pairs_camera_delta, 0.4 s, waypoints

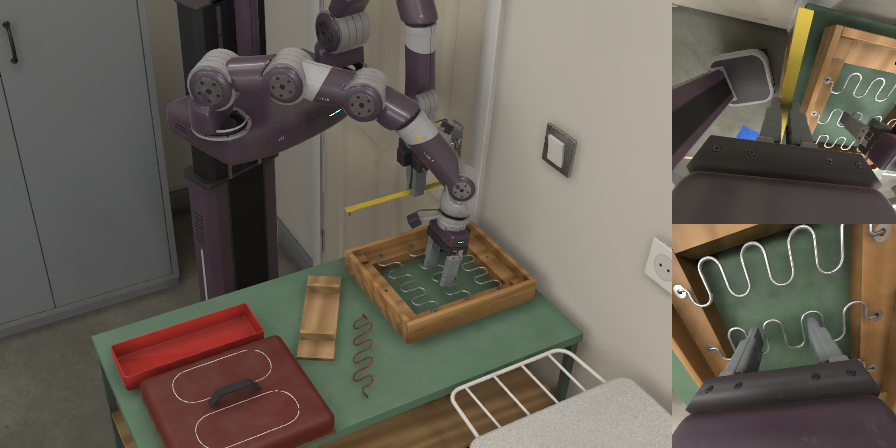R 227 105 1951, -16 85 50, -41 -52 75, 63. L 185 -83 2059, 0 82 58, 45 51 -73, 13. Base. Camera 1257, 1 -81 -58

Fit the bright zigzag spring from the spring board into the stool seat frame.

R: position x=-10 y=-35 z=-37 rotation rx=-0.1 ry=+0.1 rz=-0.1 | L: position x=+0 y=+0 z=+0 rotation rx=+0.3 ry=-0.3 rz=-0.3 grip=-13 | base forward=+1 left=+0 turn_left=+0.0
